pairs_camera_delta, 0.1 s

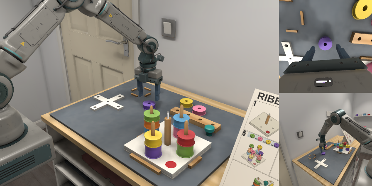R 41 11 1201, 4 91 42, 82 21 -53, 74. Base. Camera 597, -3 -90 -43

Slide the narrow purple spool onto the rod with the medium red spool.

position x=-1 y=+10 z=+4 | base forward=+0 left=+0 turn_left=+0.0
